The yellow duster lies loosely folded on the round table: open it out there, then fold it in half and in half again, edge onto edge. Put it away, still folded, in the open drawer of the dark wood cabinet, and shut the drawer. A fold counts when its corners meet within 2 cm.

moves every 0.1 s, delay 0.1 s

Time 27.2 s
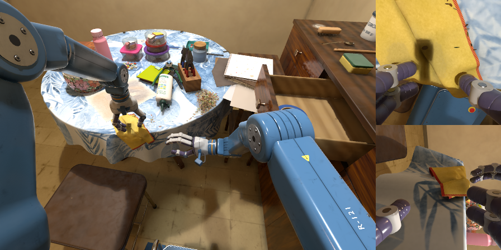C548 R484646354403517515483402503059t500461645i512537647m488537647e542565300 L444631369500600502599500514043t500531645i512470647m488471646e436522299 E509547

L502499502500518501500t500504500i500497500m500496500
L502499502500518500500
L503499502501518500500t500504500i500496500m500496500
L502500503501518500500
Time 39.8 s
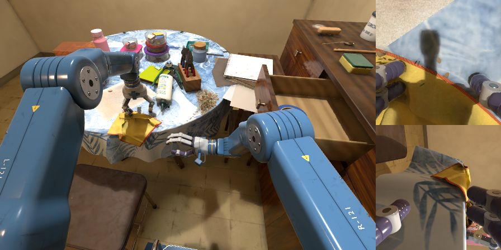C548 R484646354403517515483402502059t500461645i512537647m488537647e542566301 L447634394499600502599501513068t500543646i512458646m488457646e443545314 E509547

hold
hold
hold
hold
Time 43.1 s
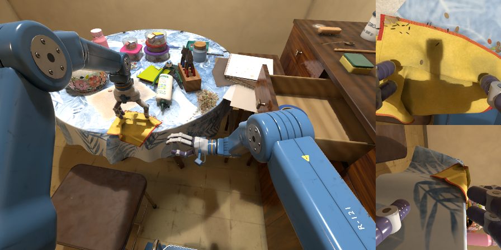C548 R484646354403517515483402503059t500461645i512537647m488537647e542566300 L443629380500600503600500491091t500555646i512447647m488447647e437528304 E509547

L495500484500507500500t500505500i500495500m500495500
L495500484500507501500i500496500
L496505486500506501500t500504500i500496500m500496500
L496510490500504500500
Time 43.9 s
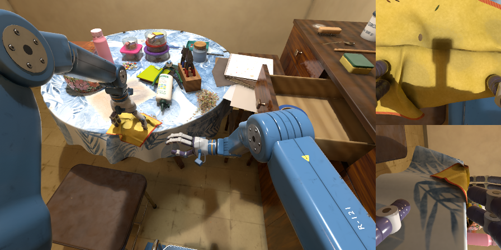C548 R484646354403517515483402502059t500461645i512537647m488537647e542566300 L441635373500600503598501478105t500561646i512440647m488439647e434526303 E509547

L499505498499500500500
hold
hold
hold
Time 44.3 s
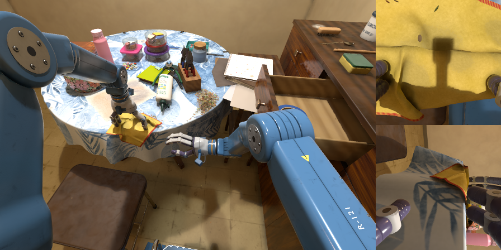C548 R484646354403517515483402502059t500461645i512537647m488537647e542566301 L441635374500600503597501478105t500561646i512440647m488439647e434527304 E509547

Lm500501500
hold
hold
hold
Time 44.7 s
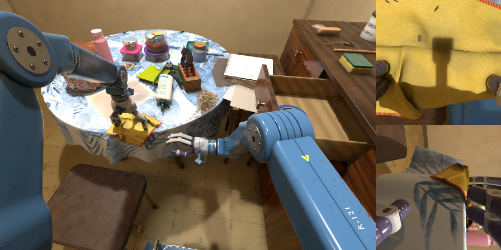C548 R484646354403517515483402502059t500461645i512537647m488537647e542566301 L441635374500600502597500478105t500561645i512440647m488439646e434527304 E509547

hold
Lm500502501
hold
hold
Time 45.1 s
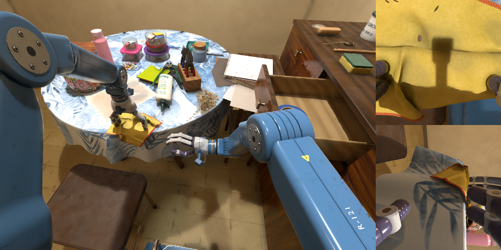C548 R484646354403517515483402502059t500461645i512537647m488537647e542566301 L441635374500600503597500478105t500562645i512440647m488439646e434527304 E509547

hold
hold
hold
hold
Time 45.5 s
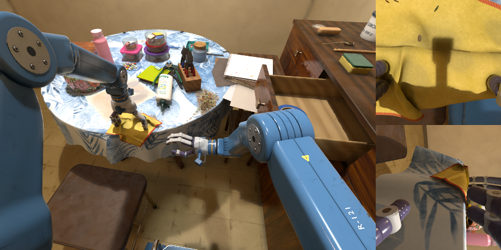C548 R484646354403517515483402502059t500461645i512537647m488537647e542566301 L441635374500600502597501478105t500562645i512440647m488439646e434527304 E509547

hold
hold
Lm500503501
hold
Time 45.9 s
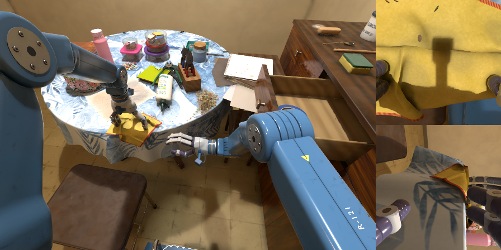C548 R484646354403517515483402502059t500461645i512537647m488537647e542566301 L441635374500600502597501478105t500562645i512440647m488439646e434527304 E509547

hold
hold
hold
hold
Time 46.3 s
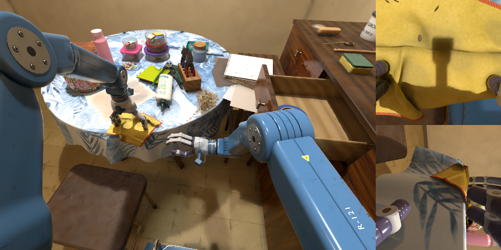C548 R484646354403517515483402502059t500461645i512537647m488537647e542566301 L441635374500600502597501478105t500562645i512440647m488439646e434527304 E509547

hold
hold
hold
hold
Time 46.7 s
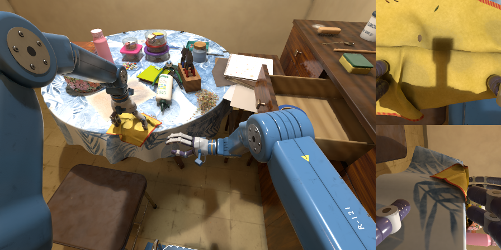C548 R484646354403517515483402502059t500461645i512537647m488537647e542566301 L441635374500600502597501478105t500562645i512440647m488439646e434527304 E509547

hold
hold
L499505498500499500500t500502500i500498500m500501501
L501505502500494500500t500503500
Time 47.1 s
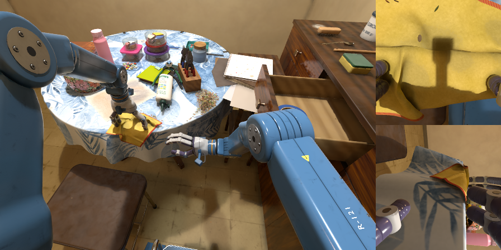C548 R484646354403517515483402502059t500461645i512537647m488537647e542566301 L441635374500600502598501478105t500562645i512440647m488439646e434527304 E509547

L502505506500489500500t500505500i500496500m500499501
L503505509500486500500m500499501
L504504510500486499500t500504500i500496500m500498501
L505504511500486499500
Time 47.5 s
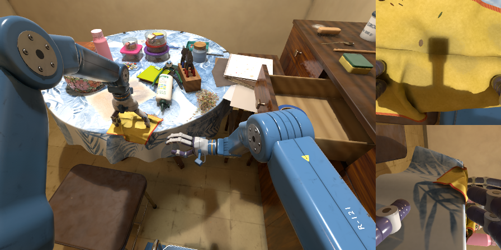C548 R484646354403517515483402502059t500461645i512537647m488537647e542566301 L442635377499600502600501493115t500567645i512436647m488435646e437529306 E509547

L505504512500485499500t500502500i500497500m500500501
L505503513500485499500
L506503513500487499500m500503502
L504503508500491499500t500499501m500504502
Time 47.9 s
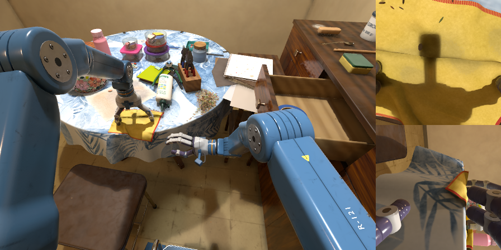C548 R484646354403517515483402502059t500461645i512537647m488537647e542566300 L444635382499600502599500514122t500570645i512432646m488430646e440534309 E509547

Lm500505502
Lt500497501m500504501
Lt500493502i500504501m500505502
Lt500489502i500508502m500508502
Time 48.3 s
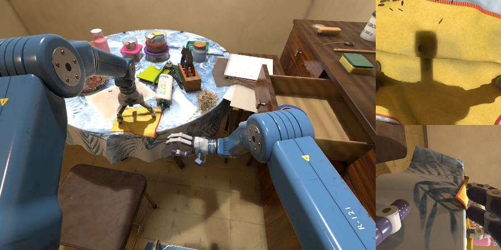C548 R484646354403517515483402502059t500461645i512537647m488537647e542566300 L445635384500600502598500518123t500570645i512431646m488429646e440535309 E509547

Lt500486503i500510503m500511503
hold
Lt500492502m500507502
Lt500496501i500504501
